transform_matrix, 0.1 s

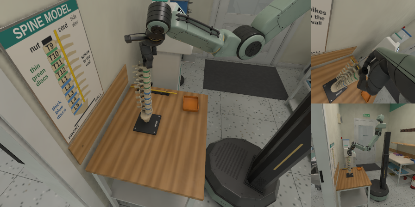R 589 390 416, 1 0 -100, 77 -64 1, 10, tips 21 36 128, 24 76 130, 8 54 76, -13 51 67. Base. Camera 164 888 825, 43 -56 -71, -80 -60 -1
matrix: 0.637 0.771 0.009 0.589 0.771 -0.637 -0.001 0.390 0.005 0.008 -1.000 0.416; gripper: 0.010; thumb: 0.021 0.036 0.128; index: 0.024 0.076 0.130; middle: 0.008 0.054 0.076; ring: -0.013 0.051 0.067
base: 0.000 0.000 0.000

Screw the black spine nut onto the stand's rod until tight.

matrix: 0.630 0.777 0.009 0.590 0.777 -0.630 -0.001 0.391 0.005 0.008 -1.000 0.416; gripper: 0.000; thumb: 0.021 0.038 0.127; index: 0.024 0.074 0.129; middle: 0.008 0.053 0.076
